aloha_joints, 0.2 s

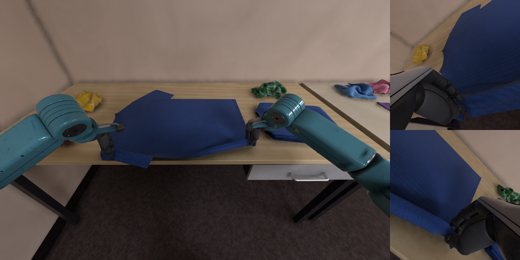R joints 74 38 -54 94 -136 83 -137, 633 -224 824, -9 0 -100, 100 0 -9, 0, tips 18 42 122, 22 58 125, 5 56 125. L joints 67 49 -44 120 42 -107 71, 538 280 871, -6 -2 -100, -90 -43 7, 1, tips 16 -42 123, 22 -58 125, 4 -57 125. Torso joints 178. Base. Head 0 40. Camera 212 0 1240, 77 0 -64, 0 -100 0
[1.178, 0.861, -0.775, 2.095, 0.725, -1.873, 1.240, 0.01, 0.016, -0.042, 0.123, 0.022, -0.058, 0.125, 0.004, -0.057, 0.125, 1.285, 0.671, -0.936, 1.641, -2.367, 1.442, -2.397, 0.00, 0.018, 0.042, 0.122, 0.022, 0.058, 0.125, 0.005, 0.056, 0.125, 0.178, 0.000, 0.000, 0.000, -0.001, 0.698]

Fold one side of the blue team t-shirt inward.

[1.239, 0.834, -0.758, 2.018, 0.778, -1.872, 1.156, 0.00, 0.018, -0.064, 0.113, 0.020, -0.041, 0.118, 0.005, -0.049, 0.121, 1.315, 0.647, -0.937, 1.586, -2.335, 1.465, -2.427, 0.00, 0.019, 0.062, 0.113, 0.020, 0.042, 0.118, 0.005, 0.049, 0.121, 0.178, 0.000, 0.000, 0.000, -0.001, 0.698]
